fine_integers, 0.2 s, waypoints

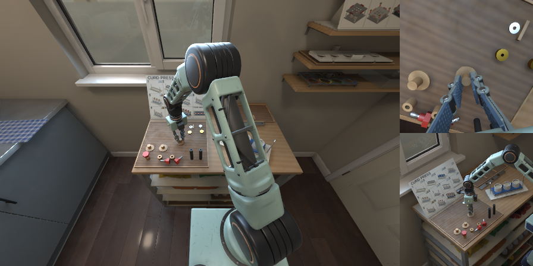R 501 258 926, 1 0 -100, 59 -81 1, 19. Base. Camera -2 136 1561, 65 0 -76, 1 -100 0
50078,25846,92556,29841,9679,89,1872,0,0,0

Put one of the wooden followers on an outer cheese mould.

49470,20373,96062,29901,9704,111,1074,60,0,-7
